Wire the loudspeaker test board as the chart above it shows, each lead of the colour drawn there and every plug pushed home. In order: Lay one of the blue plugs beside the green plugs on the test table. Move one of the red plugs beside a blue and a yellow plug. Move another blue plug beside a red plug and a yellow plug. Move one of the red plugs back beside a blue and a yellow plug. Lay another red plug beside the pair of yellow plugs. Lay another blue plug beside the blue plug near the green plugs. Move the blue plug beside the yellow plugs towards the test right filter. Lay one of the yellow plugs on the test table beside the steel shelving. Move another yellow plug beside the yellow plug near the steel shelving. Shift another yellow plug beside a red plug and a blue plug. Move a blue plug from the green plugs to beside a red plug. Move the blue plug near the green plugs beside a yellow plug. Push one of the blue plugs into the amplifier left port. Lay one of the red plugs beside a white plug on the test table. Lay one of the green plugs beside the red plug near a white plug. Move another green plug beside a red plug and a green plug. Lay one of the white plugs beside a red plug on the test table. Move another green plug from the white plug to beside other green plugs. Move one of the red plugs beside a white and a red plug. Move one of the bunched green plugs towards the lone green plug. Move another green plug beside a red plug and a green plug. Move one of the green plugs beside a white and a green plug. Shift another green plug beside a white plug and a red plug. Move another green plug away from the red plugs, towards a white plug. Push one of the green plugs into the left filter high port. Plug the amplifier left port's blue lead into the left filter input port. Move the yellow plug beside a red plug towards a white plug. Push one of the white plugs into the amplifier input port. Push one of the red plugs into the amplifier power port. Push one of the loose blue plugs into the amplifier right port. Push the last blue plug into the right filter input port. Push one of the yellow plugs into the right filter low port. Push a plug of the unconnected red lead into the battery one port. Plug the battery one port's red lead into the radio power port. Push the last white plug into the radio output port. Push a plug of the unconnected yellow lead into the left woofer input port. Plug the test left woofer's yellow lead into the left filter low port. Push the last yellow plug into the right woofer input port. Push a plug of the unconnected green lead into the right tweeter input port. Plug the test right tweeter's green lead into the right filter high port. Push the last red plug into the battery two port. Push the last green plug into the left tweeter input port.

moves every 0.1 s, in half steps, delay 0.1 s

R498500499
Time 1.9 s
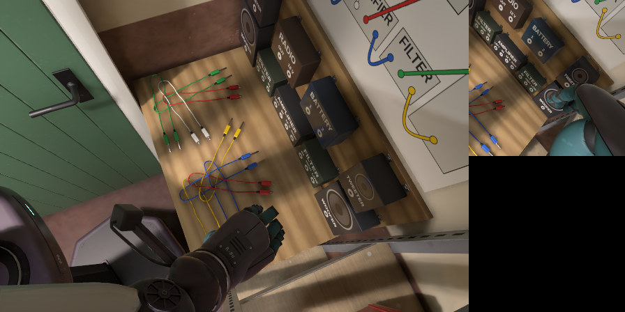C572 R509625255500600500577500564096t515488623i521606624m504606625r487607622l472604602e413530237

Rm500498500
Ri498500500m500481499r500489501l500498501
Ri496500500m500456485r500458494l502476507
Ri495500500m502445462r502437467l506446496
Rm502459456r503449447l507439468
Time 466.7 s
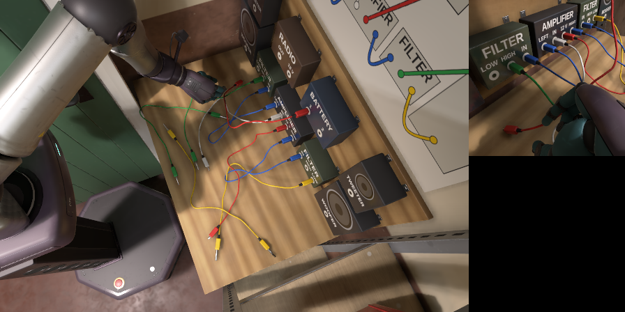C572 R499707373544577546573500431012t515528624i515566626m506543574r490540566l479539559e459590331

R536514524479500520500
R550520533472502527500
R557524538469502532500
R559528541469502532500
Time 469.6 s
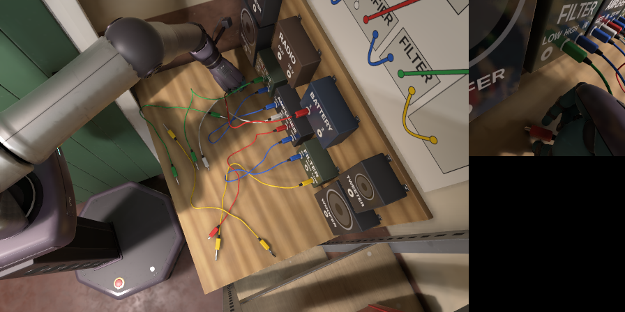C572 R515721384522595522570500429012t515528624i515566626m506543574r490540566l479539559e465610331

hold
Rt500505500i500494500
Rt500505500i501494500
Rt500504500i501494500
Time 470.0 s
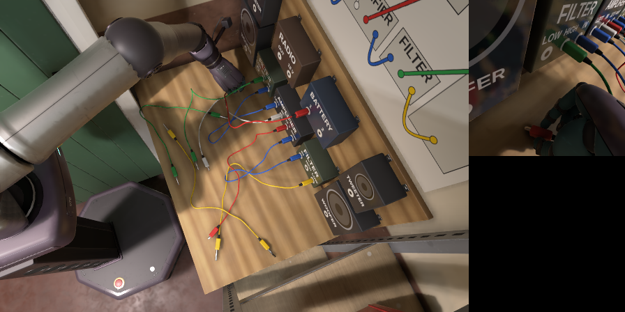C572 R515721384522595522570500429004t515533624i516560626m506543574r490540566l479539559e465610331

Rt500501499i500497499
Rt501510497i502488496m500500499r500500499l500501499
Rt502519494i503481493m500500497r500500497l500500498
Rt502524491i504477490l501500497
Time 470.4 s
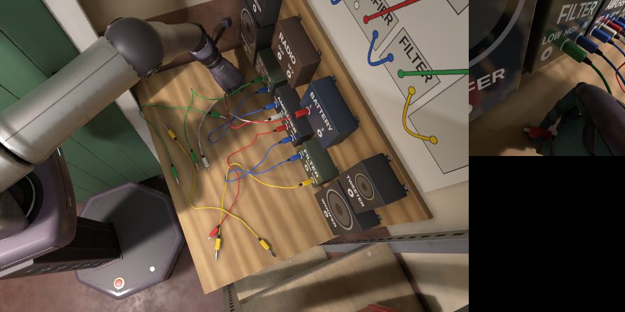C572 R515721384522595522570500429001t515534624i516557626m506543574r490540565l479539559e465610331

R498492498i504477490m500500497r500500497l501500497
R498484498m500500497r500500497
R497466495m500500497r500500497l500500498
R493450493m500500497r500500497l500500498
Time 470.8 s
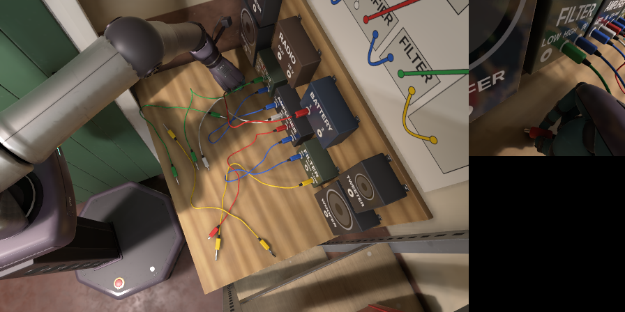C572 R515720384522595522570500429000t514535624i516557626m506544570r490540561l479539556e465610331

R492444490
R492450490m500500497r500501497l500501498
R494466491
Rm500500497l500501498
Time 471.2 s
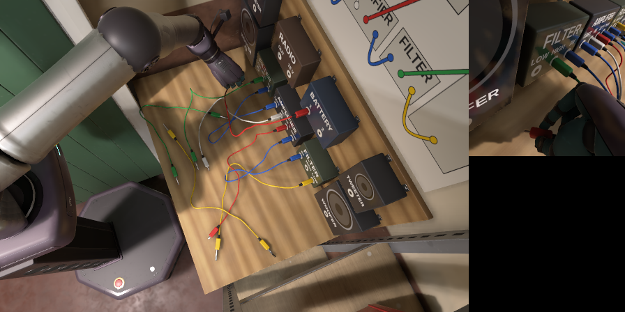C572 R514713383522595522570500429000t514535624i516557626m506544567r491540558l479540553e466603329

hold
Rm500501497r499501499l500501499
hold
hold
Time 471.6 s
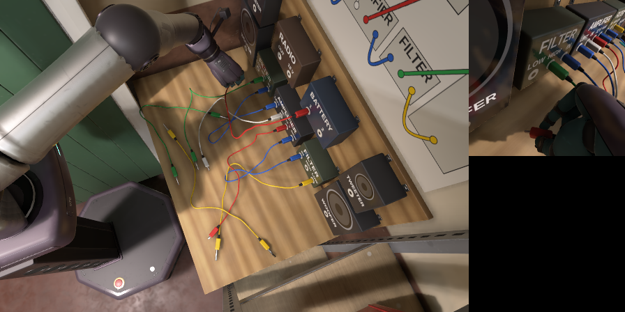C572 R514711383522595522570500429001t514535624i516557626m506544564r490541557l478541552e466601328

R500486498r500502499l500501499
R500472498
R500446498
R499422496
R498400489502502498500
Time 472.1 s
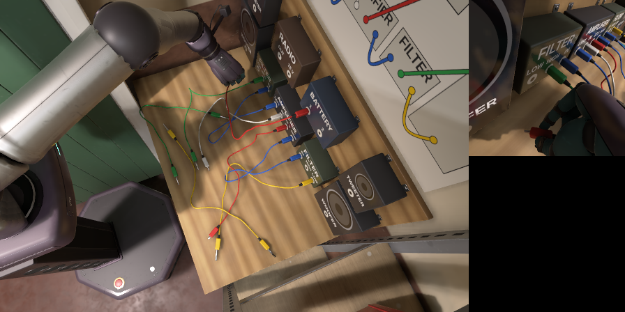C572 R514708383522595522570500429001t514535624i516557626m506545563r490543556l478542551e466599328

R499386477503504496500e488410469
R499384457506510493500
R499388436508516489500
R497398416511522486500
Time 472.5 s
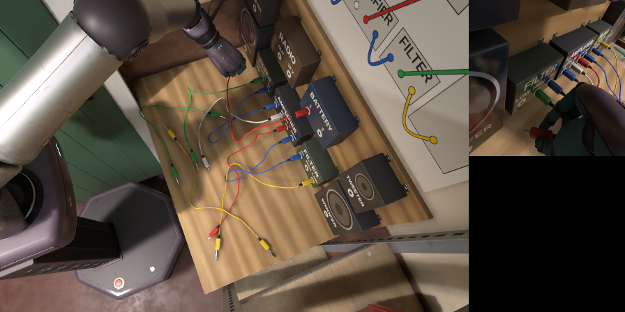C572 R514692381524594523569500427001t514535624i516557626m506545563r490543556l478542551e465586323

R498406400514526482500
R498412391514528480500
R498416389515530479500
R497418395513530478500
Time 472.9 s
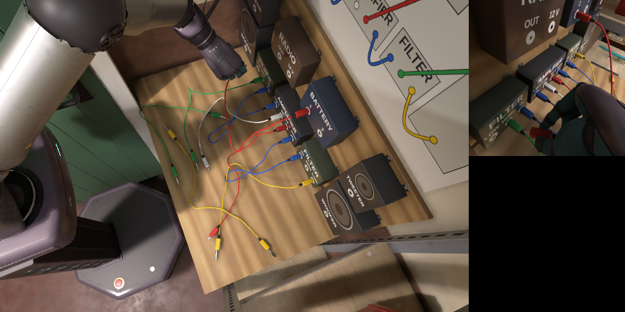C572 R515677367535590526559500419001t514535624i516557626m506545563r490543556l478542551e461570314

R497422403513530478500
R506430424511530478500
R518438440511530478500
R541448459508530479500
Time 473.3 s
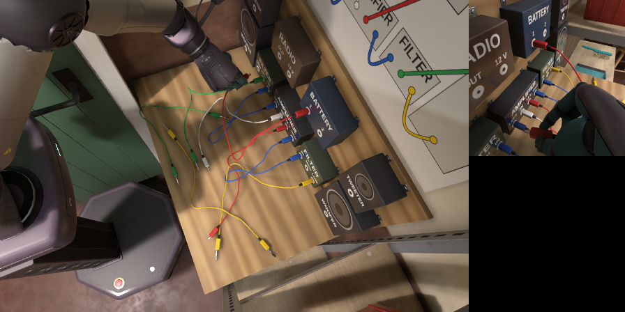C572 R515664352550583526546500411001t514535624i516557626m506545563r490543556l478542551e456559306

R559456471508526479500
R570464480506522483500
R568472487505516487500
R555482493504510491500
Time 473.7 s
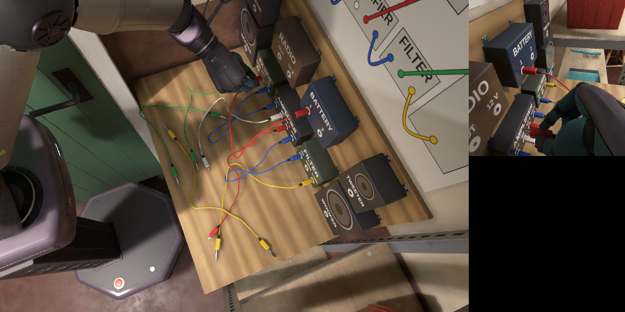C572 R523657347562576521532500405001t514535624i516557626m506545563r490543556l478542551e456557305

R537488497
R521494498
hold
hold
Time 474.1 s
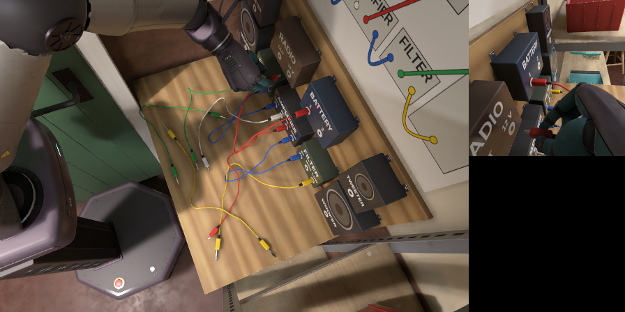C572 R531655346565573519528500404001t514535624i516557626m506545563r490543556l478542551e457559305

R500498498
hold
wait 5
R504498499500502502500
R510498502499504506500
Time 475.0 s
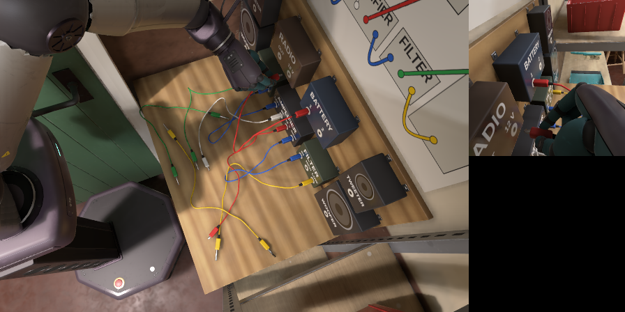C572 R531654347566573519528500404001t514535624i516557626m506545563r490543556l478542551e458559305

R517498506
R521498506498504508500
R521498506
R519498506
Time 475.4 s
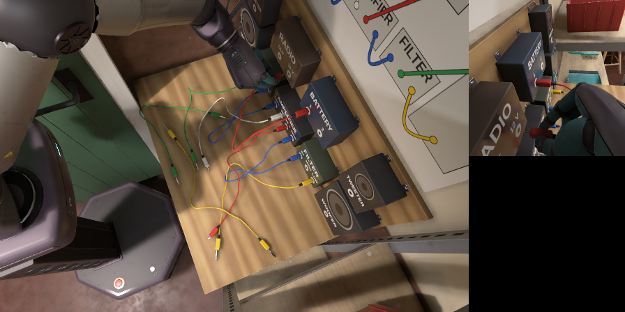C572 R533654347564575518526500404001t514535624i516557626m506545563r490543556l478542551e459561306

R515498507500502500500
R509498504
R505498503
R504498503
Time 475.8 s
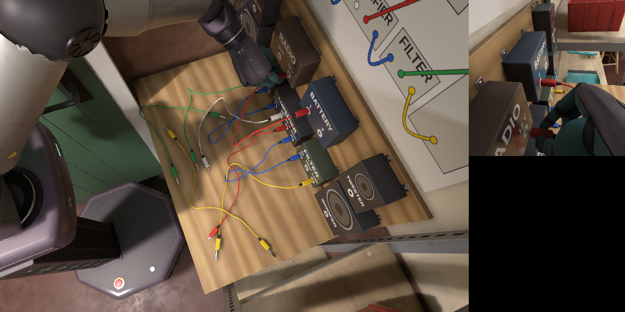C572 R536655348563576516525500403001t513535624i516557626m506545563r490543556l478542551e460563306

hold
hold
hold
hold
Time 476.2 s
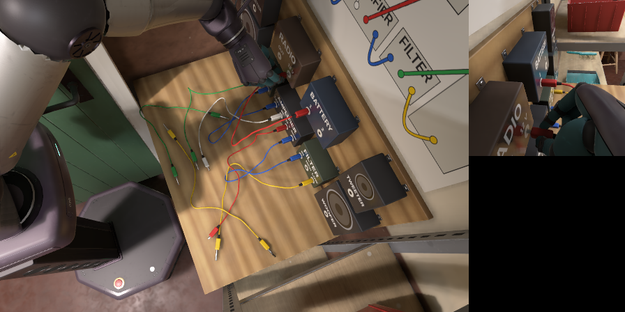C572 R536655349563576516525500403001t513535624i516557626m506545563r490543556l478542551e461563307

hold
hold
hold
Rt505522492
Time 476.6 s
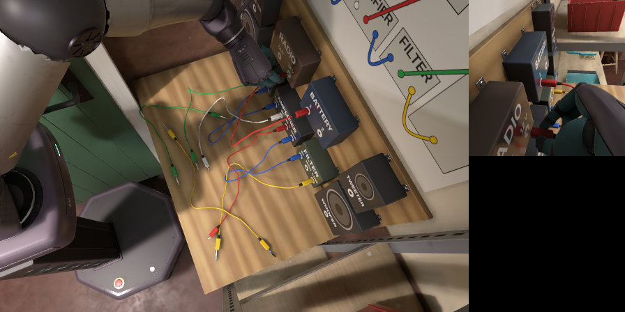C572 R536655349563576516525500403001t513536624i516557626m506545563r490543556l478542551e461563307

R504498503t506531486i506468483l500500501
R505498503t507536482i508463479
R509496508i508463478
R512496511l501500500
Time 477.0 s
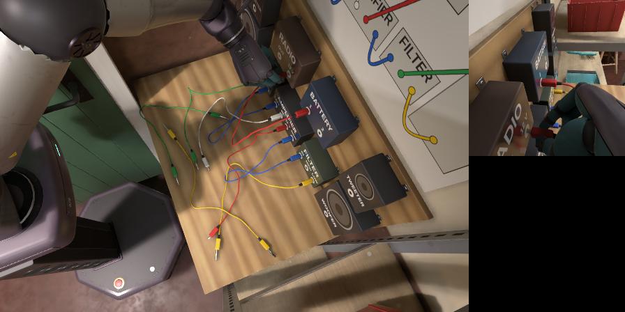C572 R536655349563576516524500403000t513536624i516557626m506545563r490543556l478542551e461564307

R514496513
R517496516
R519496516
R519498516
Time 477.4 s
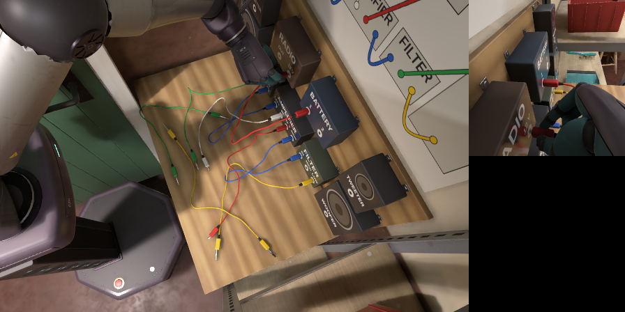C572 R537654349563576515524500403000t512537624i516558626m506545563r490543556l478542551e461564307

R518500514
hold
hold
hold
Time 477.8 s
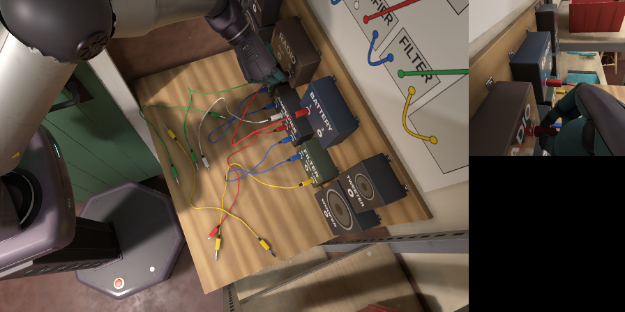C572 R539654350563576515524500403000t510540623i515560626m506545563r490543556l478542551e462566308

hold
R505498503
R502498498t507524489i506468485
R501498496t502509497i502488497
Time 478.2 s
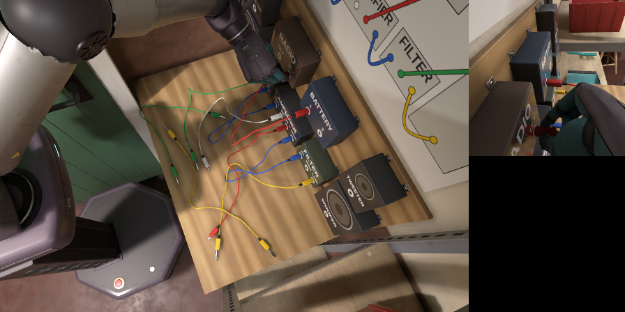C572 R539654350563576515524500403000t510540623i515560626m506545563r490543556l478542551e462566308

Rt500499500i500501500
Rt500497500i499503500
Rt500495500i499505499
Rt503491501i499505499m500499505r500498503l501498502
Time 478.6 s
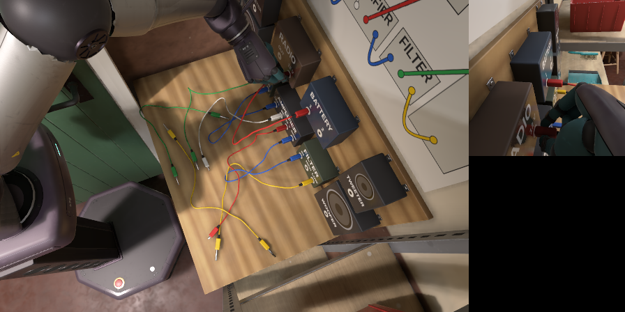C572 R539654350563576516525500403001t509538623i515563627m506545563r490543556l478542551e461565307

Rt504492501i500503498m500499504l500499503
Rt504495501i500500499m500499508r500498507l501498505
Rt503498501r500500505l500499503
R495494495i500498500m500501504r500500503l501498503
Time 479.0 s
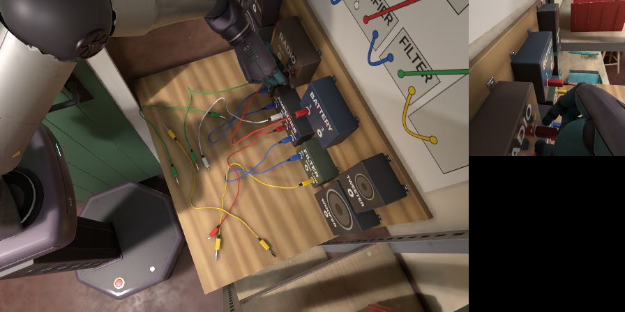C572 R539654350563576516525500403011t513529624i515567625m506544568r490541560l478541554e461565307

R489486494m500500502r500500502l500499503
R473474490m500500502r500500502
R458464485m500500502r500500502
R435458476m500500502r500500502l500500501
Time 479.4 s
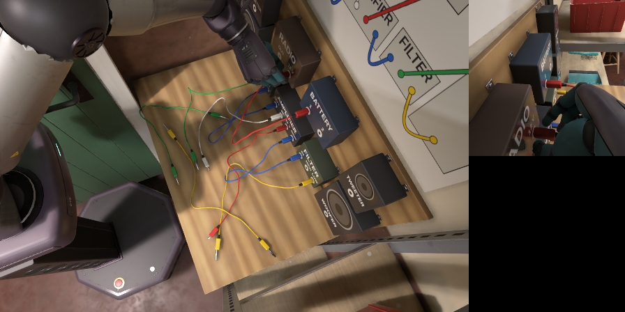C572 R538653350563576516525500403011t515529625i515565625m507543572r490541564l479539558e460563307

R419458469500504500500
R407470464500510500500r500499501
R405486464500518500500
R415512468500528502500
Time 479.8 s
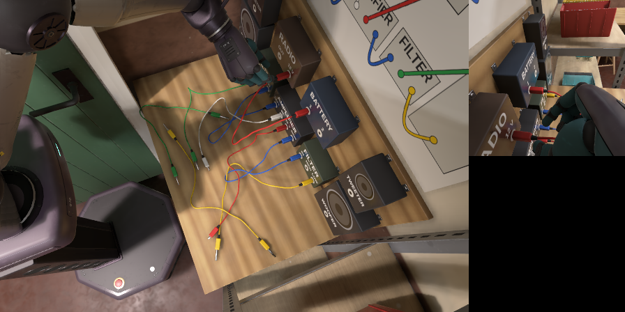C572 R527647346564575516524500403010t515529625i515565625m507543574r490541566l478539559e454555303

R426532472500538502500
R435548478500546502500
R442556482500550500500
R444560482500552500500
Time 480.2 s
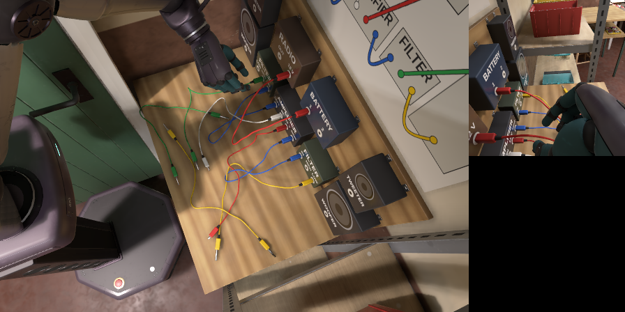C572 R515650341565576505507501400010t515529625i515565625m507543574r490540566l478539559e453555305

R446562483500552500500
R447562481500552502500
R447562481500552502500
R447562481500552502500
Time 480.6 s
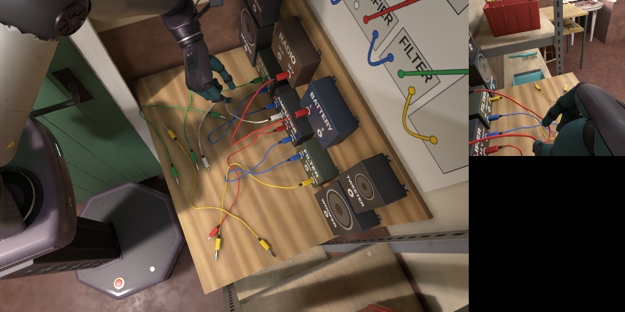C572 R506660338564576486479500402010t515529625i515565625m507543574r490540566l478539559e456563312

R446564483500552500500t500501500
R446564483500552500500t501506499i501496499r500500499
R448562483500552500500t500505500i500497500r499500500
R449562481502552500500t500504500i500497501r499500500
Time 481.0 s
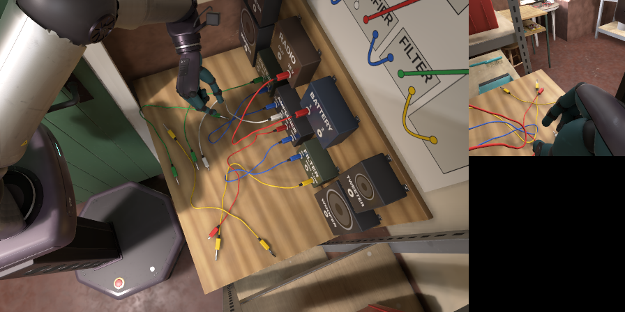C572 R498670335557576469452500412009t515530624i515564625m507543574r490540566l478539559e460571317

R449562481502552500500t500503500i500498501r500500501
R449562479502552500500t500504500i500496500
R451562482500552502500t500502499
R453566482500550502500t501509497i502489497m500500499r500501498l501501499
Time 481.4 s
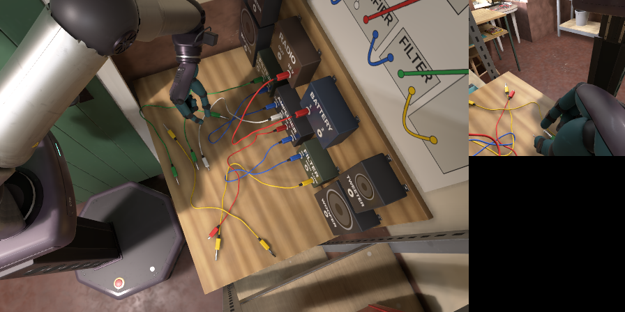C572 R489680332547576455430501429002t515535624i516560626m507543574r490540566l478539559e464579319

R457570483500546502500t500501500i500497500m499500500r500500499l501500500
R466582485502540500500t500506499i501493498m500500499r500500499
R480588490502530500500t501513495i502488494m500500497r500500497l500500498
R496590497502520500500t500501500i500499500m500500501r500500501l500500501
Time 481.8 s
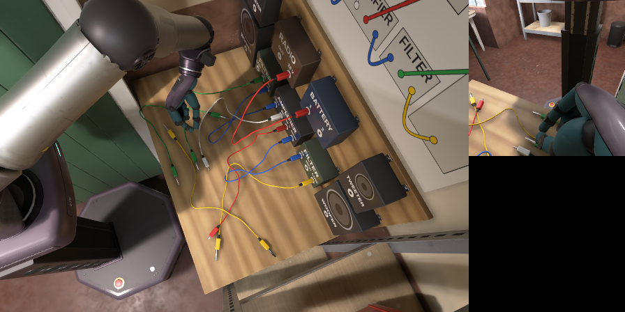C572 R482690329533576444414500449000t515540623i516554625m506543574r490540565l479539559e469588319

R512582502i500499500m500500498r500501498l500501498
R519562506i500500501m500500498r500501498l500501498
R521542506t500497501i500503501m500500501r500500501l500500501
Rr500500502
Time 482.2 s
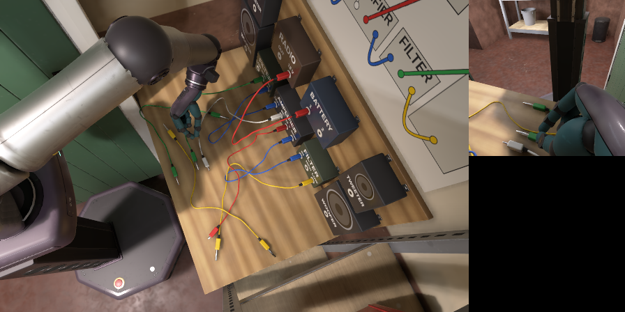C572 R483704330528576442410500457000t515540623i517553624m506543571r490541563l479540557e471600321

hold
R502502498r500500501
hold
hold
hold
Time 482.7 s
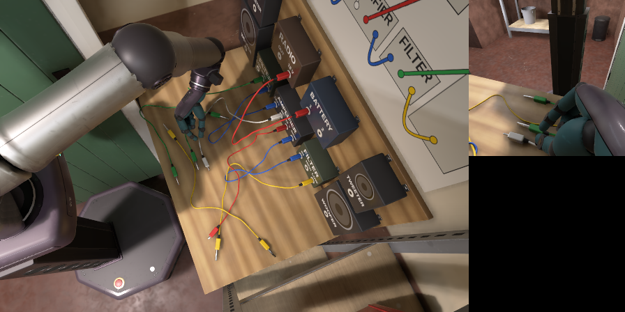C572 R485707330528577442410500457000t515538624i517556625m506543574r490540566l479539559e472603322

R509504494500502500500
R519512488
R533528476500506500500
R542540466500506500500
R538548455
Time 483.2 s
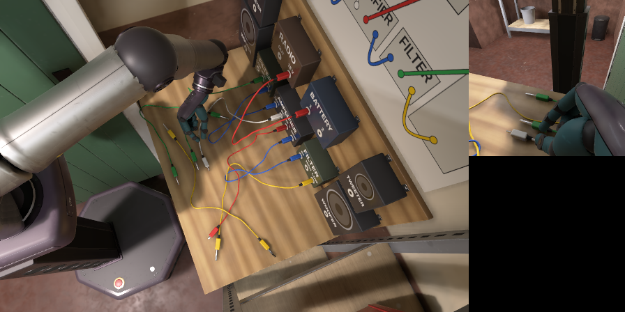C572 R487708329527577442409500458000t515538624i517556625m506543574r490540566l479539559e473605321

R525548450t500499500i499501500
R502540449
R487530452t500496500i499504500
R480518459
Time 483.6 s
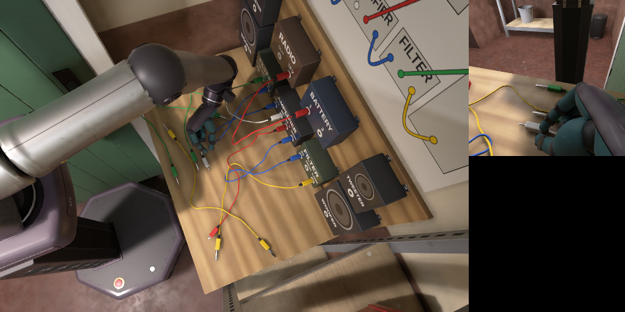C572 R492716322526576441408500460000t515537624i516557625m506543574r490540566l479539559e475611318

R480510467t500494500i499506500
Rt500495500
R495502487t500494500i499506500
R500502492
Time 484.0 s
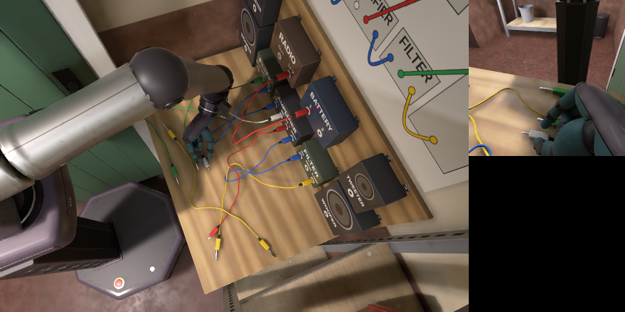C572 R489718317526576441409500459006t515531624i515562625m506543574r490540566l479539559e477610316

R503502495500502500500t500498500i500503500
R503506496i500501500
R503510496
R500516498
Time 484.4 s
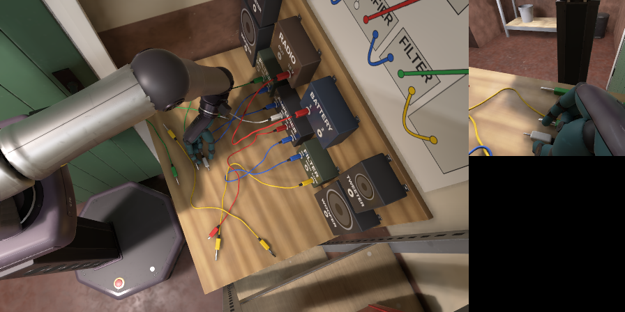C572 R489719316526576441408500460011t515528624i515566625m506543574r490540566l479539559e477610315

R500520498
R498518498
R498514498
hold
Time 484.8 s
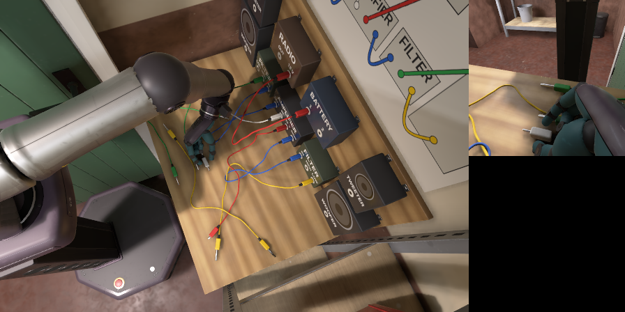C572 R490722316525576441408500460012t515528624i515566625m506543574r490540566l479539559e477613316

hold
hold
Rt499504500i500496500
hold
Rt499505500i500495500
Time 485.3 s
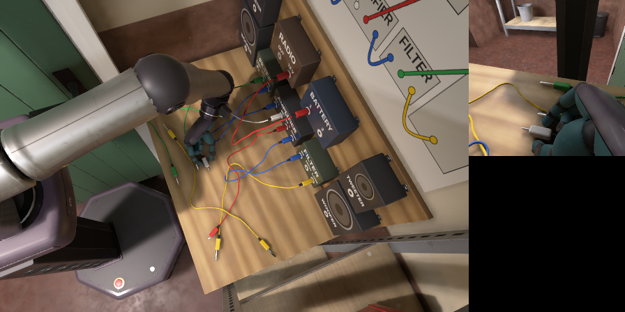C572 R489722317526576441408500460011t516528624i515565625m506543574r490540566l479539559e477614316

Rt499505500i500495500
Rt499505500i501495500
Rt499505500i501495500
Rt499501500i500499500
